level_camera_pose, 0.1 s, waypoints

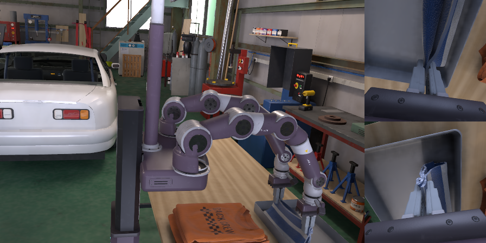R 549 737 1182, 4 100 1, -97 4 -22, 11. L 494 737 1407, 3 100 -1, -97 3 -22, 10. Base. Camera 1654, 2 27 96, 100 -7 0
R637684545504600501403504478011 L624684602503600499403503478010 B500500500

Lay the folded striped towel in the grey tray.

R641687546506600502403507478007 L627687603506600500403506478004
